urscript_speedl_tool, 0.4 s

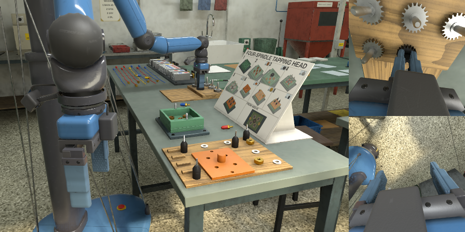R -136 259 421, 0 100 0, -4 0 -100, 94. L 141 366 1558, 0 100 0, 30 0 -95, 13. Base. Camera 415, 0 33 94, 100 0 0

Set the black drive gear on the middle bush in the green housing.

speedl(in_tool([0.000, 0.000, 0.000, 0.00, 0.00, 0.00]), a=5) # right
rq_move(0) # right
speedl(in_tool([0.006, 0.021, -0.089, 0.00, 0.00, 0.00]), a=5) # left
rq_move(255) # left
set_base([0.000, 0.000, 0.000])
